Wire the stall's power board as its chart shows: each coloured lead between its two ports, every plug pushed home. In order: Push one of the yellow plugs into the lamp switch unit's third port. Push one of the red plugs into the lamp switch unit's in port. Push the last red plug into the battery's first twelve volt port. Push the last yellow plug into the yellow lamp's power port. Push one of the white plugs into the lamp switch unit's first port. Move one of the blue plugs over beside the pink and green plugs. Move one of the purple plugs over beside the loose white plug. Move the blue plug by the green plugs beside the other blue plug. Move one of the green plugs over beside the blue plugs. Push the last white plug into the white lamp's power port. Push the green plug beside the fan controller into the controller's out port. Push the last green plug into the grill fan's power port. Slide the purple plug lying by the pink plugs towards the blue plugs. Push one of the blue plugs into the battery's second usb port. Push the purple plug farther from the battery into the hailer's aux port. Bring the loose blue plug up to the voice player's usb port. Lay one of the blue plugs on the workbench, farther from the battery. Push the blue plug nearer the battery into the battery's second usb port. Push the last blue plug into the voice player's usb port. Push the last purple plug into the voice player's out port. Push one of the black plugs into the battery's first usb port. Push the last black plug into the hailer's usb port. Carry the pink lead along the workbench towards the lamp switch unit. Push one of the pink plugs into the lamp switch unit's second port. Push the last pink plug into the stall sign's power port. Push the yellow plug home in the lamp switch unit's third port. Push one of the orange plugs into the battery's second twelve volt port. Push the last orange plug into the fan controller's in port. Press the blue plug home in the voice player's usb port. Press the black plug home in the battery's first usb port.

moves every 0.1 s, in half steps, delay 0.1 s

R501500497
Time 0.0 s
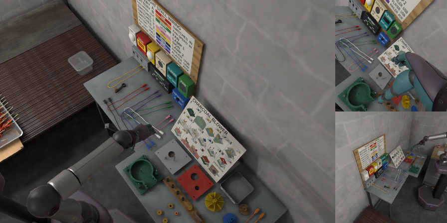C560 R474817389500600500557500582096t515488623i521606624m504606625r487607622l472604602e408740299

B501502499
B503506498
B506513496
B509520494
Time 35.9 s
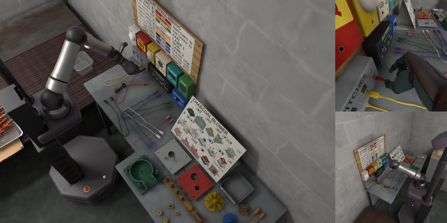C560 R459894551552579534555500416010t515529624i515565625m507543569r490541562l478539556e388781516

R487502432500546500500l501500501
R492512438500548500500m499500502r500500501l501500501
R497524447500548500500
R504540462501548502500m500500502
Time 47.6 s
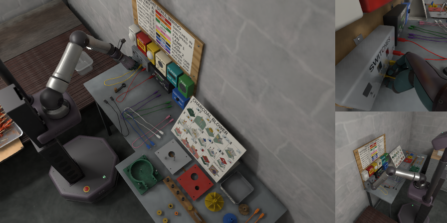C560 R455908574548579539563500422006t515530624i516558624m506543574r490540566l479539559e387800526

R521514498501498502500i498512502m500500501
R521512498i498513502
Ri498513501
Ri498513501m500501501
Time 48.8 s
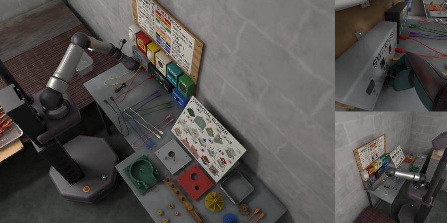C560 R456911575549578538562499421001t515535624i516558624m507544574r490540566l479539559e388804527

Rt500504500
Rt500504500
Rt500504500
Rt500505500
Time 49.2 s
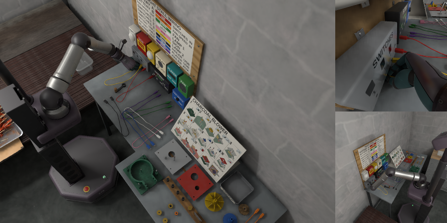C560 R456911575549578538562499421000t515540624i516557625m507543573r490540566l479539559e388804527

Rt500505500
Rt500504500
Rt500501499i500501500
Rt501504498i501496499m499500499r500500498l500500499
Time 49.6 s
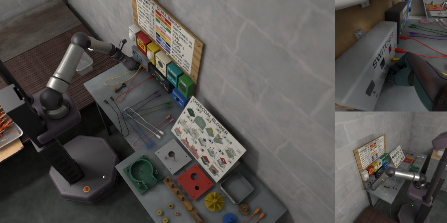C560 R456911575549579538562499421000t515545625i516557625m507543573r490540566l479539559e388804527

Rt501506497i501495498m500500497r500500497l500500497
Rm500500497r500500497
Ri500498499m500500497r500500497l501500497
Rm500500497r500500497
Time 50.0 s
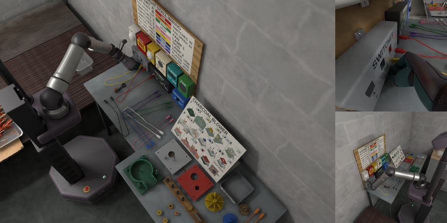C560 R457911575549579538562499421000t515544624i517554624m507543570r490540563l479539557e388804527

Rm500500497r500500497l500501498
R506502489m500500497l500500498
R496500480m500501498r500501498l500501498
R487500473m500501498
R480500467l500501499
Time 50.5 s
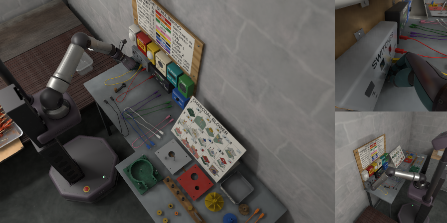C560 R457911575549578538562500422000t515543624i517554624m507543566r490540559l479540554e388803527

R475500465r499501499e481480501
R473500466
R470500469r500501499
R469498472t500505498i500498499
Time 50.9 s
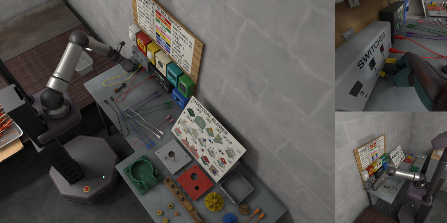C560 R453911570548579539563500422000t516544624i516555624m507544565r490541558l478541553e385800527

R469498472500502500500t500503499i500499500m500500501r500501500
R470498476r500500501l500500501
R477498481m500500502r500500502l500499502
Rt500503499r500499502
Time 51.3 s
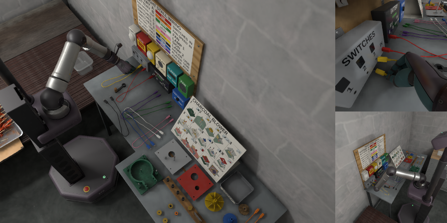C560 R449911566548579539562500422000t515544624i516557625m507544566r490542558l478541553e383797527

Rt499502501i500497501m499499508r500498507l501498506
hold
Rt500502500i501495500
Ri501492498
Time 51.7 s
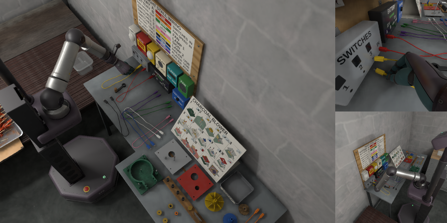C560 R447911565548579538562500422000t515545625i516557626m506543573r490540564l479539559e382796527

Ri501492498
Ri501492498
hold
Rt500506498i501495498
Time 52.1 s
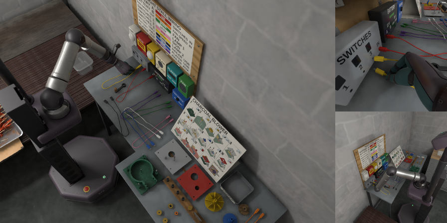C560 R447911565548579538562500422000t515543625i516554626m506543574r490540566l479539559e382796527

Rt500511497i501491497m500500498r500501499l500501499
Rt500512497i501490497m501500497r500500497l500500497
Rm501500497r500500497l501500497
Rm500500497r500500497l501500497
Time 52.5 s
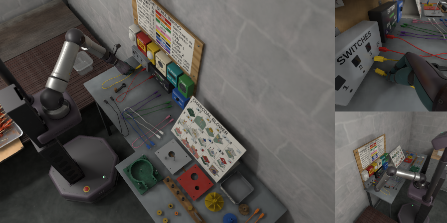C560 R447911565548579538562500422000t515543626i516552626m506543572r490540564l479539558e382796527

Rm500500497r500500497l501501498
Rm500500497r500500497l500500498
Rm500500497r500500497l500500498
Rm500500497r500501498l500501498
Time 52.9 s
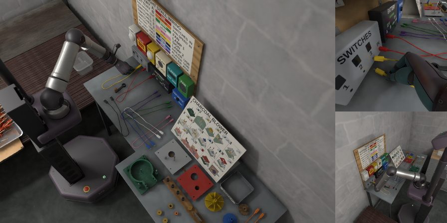C560 R447911565548579538562500422000t515543626i516553626m506544569r490540560l479540555e382796527

Rm500500497
Rm500500497r499501499l500501499
Rr499501499l500501499
hold
Rr500501499
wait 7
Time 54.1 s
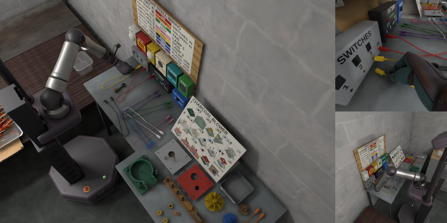C560 R447911565548579538562500422000t515543626i516553626m506544565r490542557l479541552e382796527

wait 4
R501498497t500508497i501493497m500500501r500500501l500500501
Rt499497499i500501499m500499505r500498503l501498503
R501494497t500488500i499509500r500499506l501498506
R500474496t500486499i499511500m500501505r500499504l500499503
R495452493t500488499m500501504r500500502l500500502
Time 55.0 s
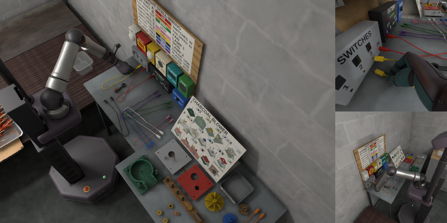C560 R447911565548579538562500422000t515540625i516555625m506543569r490540561l479539555e382796527

R482450484500498500500t500495499m500500502r500500502l500500502
R472462475m500500502
R475480476m500499501r500500502l500500502
R484490483r500500502
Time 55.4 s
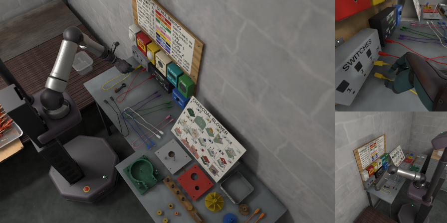C560 R445904564548579539563500422010t515529624i515564626m506544573r490540564l479539558e380790524

Rm500499501
hold
hold
R505500502502506499500
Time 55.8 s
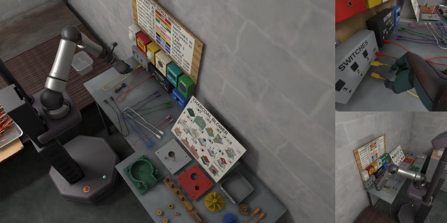C560 R443903562548579539563500422010t515529624i515564626m506543575r490540566l478539560e379788524

R510504509502512499500
R517508515500518500500
R518510516500522500500
R520510516500524500500
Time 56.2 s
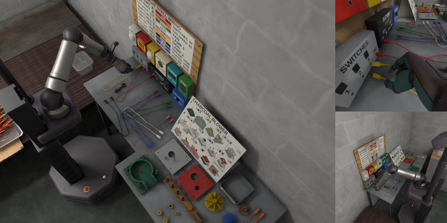C560 R445904563550579536558500418009t515529624i515564626m506543575r490540566l479539560e381790524

R520510516500524500500
R522510517500524500500e514544514
R520512518500524500500
R520514518500524500500
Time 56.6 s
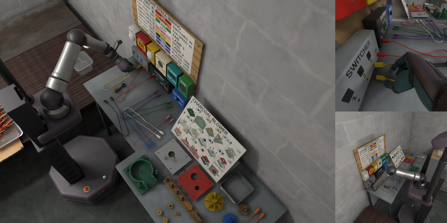C560 R448906566555579529546500411009t515529624i515564626m506543575r490540566l479539560e384796526

R520518516500522500500
R520522511
R516524506503508501500
R512518502
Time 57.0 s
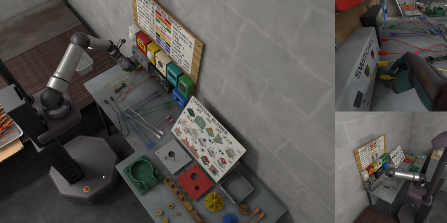C560 R451909569557579522537500407009t515529624i515564626m506543575r490540566l479539560e386804528

R506510500502502499500
hold
hold
hold
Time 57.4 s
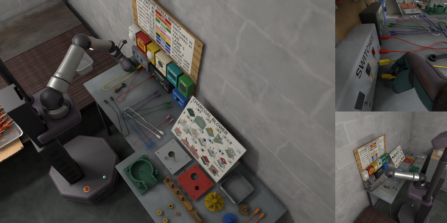C560 R452911569558579522535500407009t515529624i516564626m506543575r490540566l479539560e387807528

hold
Rt499504500i500495500
hold
Rt499504500i500494500
Rt500504500i501494500
Rt500504500i501494500
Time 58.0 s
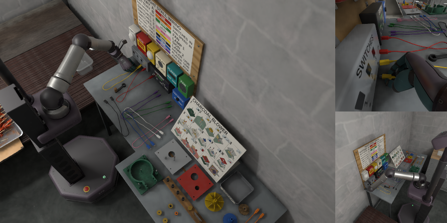C560 R453911569558578522535500407004t515532624i516559626m506543575r490540566l479539560e387807528

Rt500501500
Rt500510497i502489496m500500498r500500499l500500499
Rt501519493i503481491m500500497r500500497l500500497
Rt502526489i504475487m500500497l501500497
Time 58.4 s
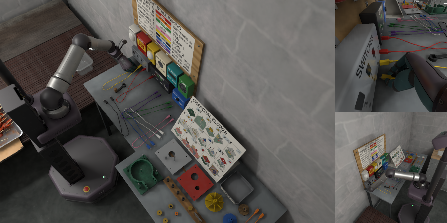C560 R453911569558578522535501407002t516533625i516556626m506543574r490540566l478539559e387807528

Ri505477488m500500497r500500497
Rt502526490i505476489m500500497r500500497l501501498
Rt502525490m500500497l501500498
Rt501523491i504478490m500500497r500500497l500500498
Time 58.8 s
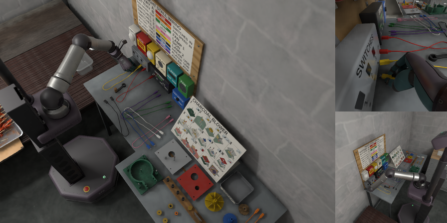C560 R453911569558578522536501407000t516534624i516555625m506543570r490540562l479540556e387807528

Rt502525490i505476488m500500497l500500498
Rm500500497r500501497l500500498
Rt501523491i504478490m500500497l500501498
R498488496t502525490i505476489m500500497r500501498l500501498
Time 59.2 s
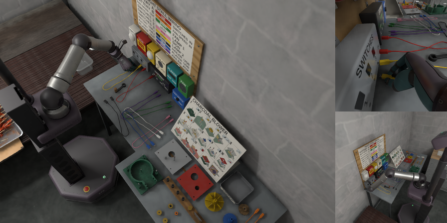C560 R453911569558578522535501407000t516534624i516555625m506544566r490541559l479540553e387807528

R497466497t501523491i504478490m500501498
R495440493t501521492i504480491r499501499l500501499
R493420488500498500500t500514496i502487495m500501499r499501499
R495410472500496500500t501512496i502489496
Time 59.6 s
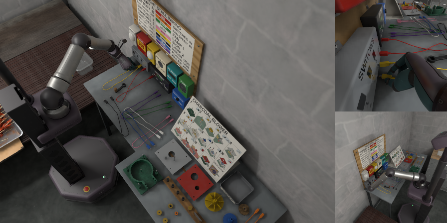C560 R452908569558579522536500407001t516534624i516555626m506544563r490542557l478541551e387804528

R498404449499490503500r500501499
R510404431499486503500e489388448
R527406424499484503500
R542410424498484501500
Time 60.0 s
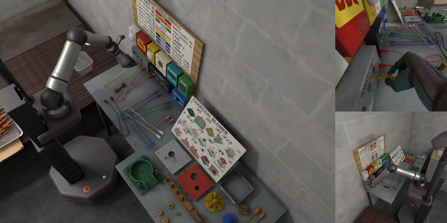C560 R452893563556579525540501408001t516534624i516556626m507545563r490543556l478542551e386788522

R553412428499484503500t501515495i502486494
R558414431498484501500t501517494i503483493
R560414432498484501500t501512497i502488496
R559416432498486501500t501512496
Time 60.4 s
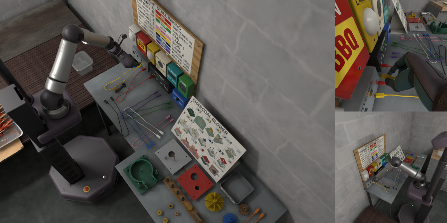C560 R459879552553580529548500412001t515534624i516555625m507545563r490543556l478542551e386774511

R559416432499486503500
R556426442501486502500
R550444460500488500500
R538464478
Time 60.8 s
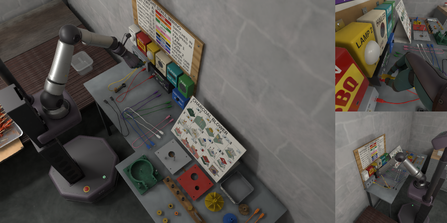C560 R468867543550580533555500416001t516534624i516556626m507545563r490543556l478542551e388763500

R524482490
hold
hold
hold
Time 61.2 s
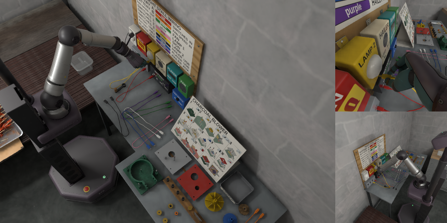C560 R473863540549580534558500418001t516534624i516556626m507545563r490543556l478542551e389761496

hold
R504496500501500502500
R508496503499500503500
R509496507
R509498507
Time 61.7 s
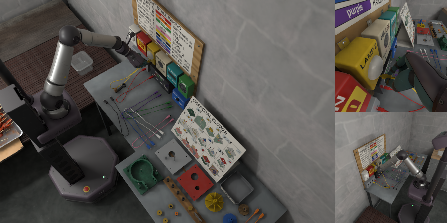C560 R474862541548581534557500418001t516534624i516556626m507545563r490543556l478542551e389761496

R506498508500502500500
R503498507500504500500
R502498510502506499500t502513496i503486495
R502500510t502515495i503483493
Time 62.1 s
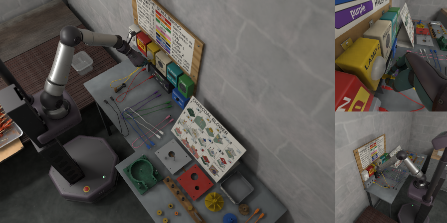C560 R475862542548581533556500417001t515534624i516556626m507545563r490543556l478542551e390762497

R504500509t503518494i503481492
R504500509500502500500t504520493i503479491
Rt505522492i504477490
Rt506524490i505474488
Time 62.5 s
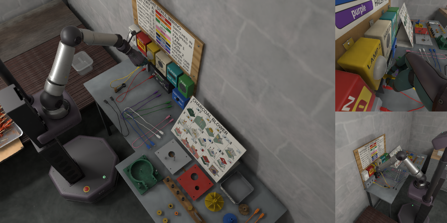C560 R475862543549581532554500416000t514535624i517556626m507545563r490543556l478542551e391763498

Ri503473487
hold
R503500503i505474488
hold
